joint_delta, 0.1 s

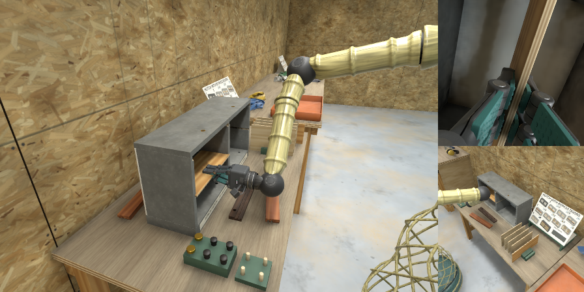R joints 78 25 52 93 -16 91 -139, 869 -122 163, 98 -22 1, -1 0 100, 6. Torso joints 797. Base. Camera 695 654 632, 16 -90 -42, -99 -17 -1

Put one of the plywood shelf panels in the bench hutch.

R503493504450506453509495 T501
